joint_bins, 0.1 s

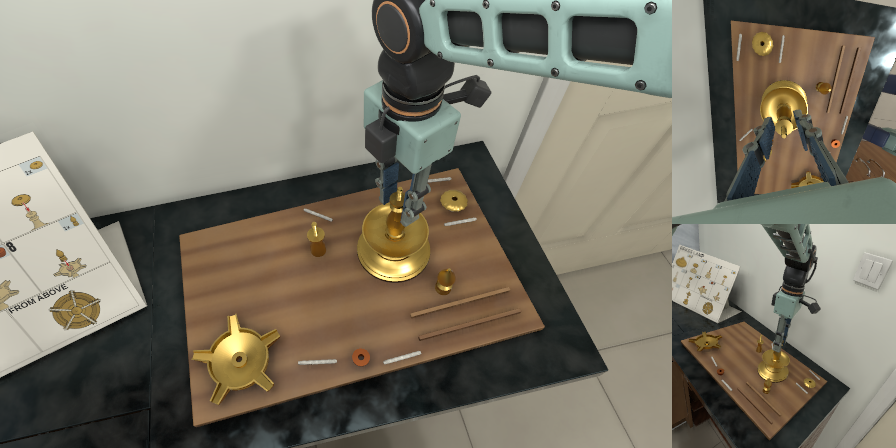R joints 37 44 56 90 -38 67 -89, 563 3 148, 1 0 -100, -89 -45 -1, 36. Torso joints 338. Base. Camera 206 119 657, 55 -4 -83, -14 -99 -5

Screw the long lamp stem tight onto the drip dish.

130 130 132 128 123 129 124 20 128 128 128 128
